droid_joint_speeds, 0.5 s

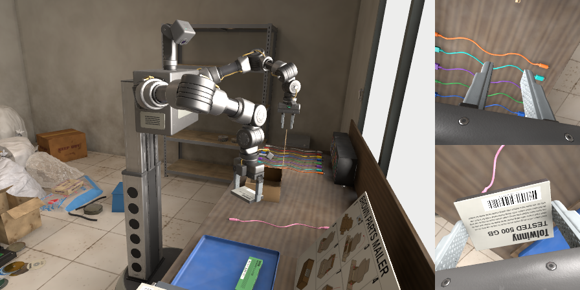R joints 102 45 -117 107 -70 3 -82, 496 -333 144, 1 0 -100, 81 -59 0, 100. L joints 117 25 -125 83 -70 27 -123, 597 269 271, 0 0 -100, -100 -2 0, 35. Torso joints 834. Base. Camera 637 -1297 611, -25 93 -29, 96 27 3

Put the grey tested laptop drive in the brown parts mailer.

[-0.04, -0.53, 0.03, -0.05, 0.07, 0.04, -0.70, 0.14, -0.01, 0.00, 0.00, 0.00, 0.00, -0.01, 0.00, 0.68, 0.003, 0.000, 0.000, 0.000]
